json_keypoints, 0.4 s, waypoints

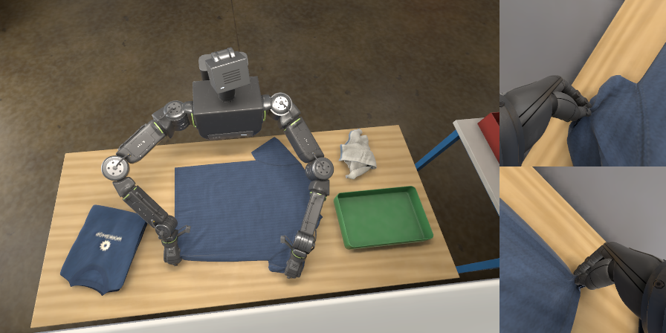R 575 -279 20, 0 0 -100, 100 -2 0, 0, tips 11 33 105, 19 42 105, 5 43 106, -11 38 102, -23 40 92. L 680 184 20, 0 0 -100, -90 43 0, 0, tips 12 -35 105, 19 -44 106, 4 -43 106, -11 -38 102, -23 -40 92. Base. Camera 798 -9 1320, -44 6 -90, 12 99 1
{"right": {"points": [574.5, -278.9, 140.0, 564.7, -279.3, 19.9, 584.7, -279.6, 20.0], "thumb": [10.6, 32.5, 104.8], "index": [18.7, 41.8, 105.4], "middle": [4.7, 43.3, 106.2], "ring": [-10.6, 38.3, 102.0], "little": [-22.8, 40.1, 91.6]}, "left": {"points": [679.2, 183.7, 140.1, 670.6, 188.2, 20.1, 688.6, 179.5, 20.1], "thumb": [12.2, -34.6, 105.0], "index": [18.6, -43.8, 106.0], "middle": [4.5, -43.1, 106.3], "ring": [-10.6, -38.2, 102.0], "little": [-22.8, -40.1, 91.6]}, "base": [0.0, 0.0, 0.000]}

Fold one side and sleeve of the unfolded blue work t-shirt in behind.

{"right": {"points": [574.6, -279.0, 139.8, 564.7, -279.4, 19.8, 584.7, -279.7, 19.8], "thumb": [18.3, 72.4, 79.6], "index": [14.4, 19.3, 93.0], "middle": [4.0, 30.2, 99.1], "ring": [-10.6, 38.3, 101.8], "little": [-23.1, 40.3, 91.6]}, "left": {"points": [680.6, 183.5, 135.3, 672.1, 188.0, 15.3, 690.1, 179.3, 15.3], "thumb": [18.9, -74.3, 79.0], "index": [14.6, -19.2, 93.0], "middle": [4.1, -29.1, 98.4], "ring": [-10.5, -38.9, 102.1], "little": [-23.1, -40.3, 91.6]}, "base": [0.2, 0.0, 0.000]}
